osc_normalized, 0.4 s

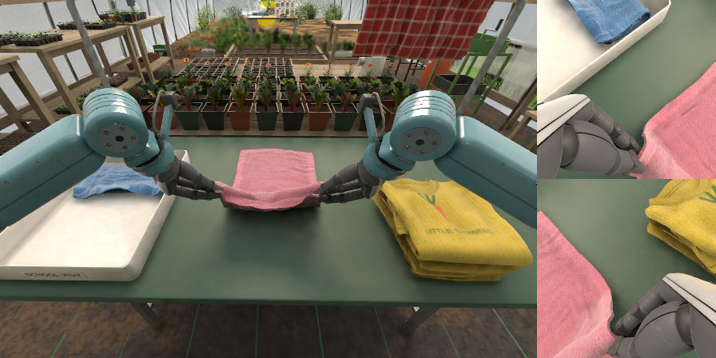R 545 -112 126, 19 77 -61, 23 -64 -73, 0, tips 15 38 125, 22 49 125, 7 48 125. L 554 114 126, 20 -77 -61, -23 -64 73, 0, tips 17 -41 126, 23 -53 127, 6 -46 125. Base. Head 0 40. Camera 205 0 452, 77 0 -64, 0 -100 0

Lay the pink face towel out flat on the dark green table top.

[-0.231, -0.009, -0.269, 0.004, 0.197, 0.011, 1.00, 0.000, 0.000, 0.000, 0.000, 0.000, 0.000, 0.000, 0.000, 0.000, -0.219, -0.006, -0.265, 0.012, 0.206, -0.012, 1.00, 0.000, 0.000, 0.000, 0.000, 0.000, 0.000, 0.000, 0.000, 0.000, 0.000, 0.000, 0.000, 0.000, 0.000]
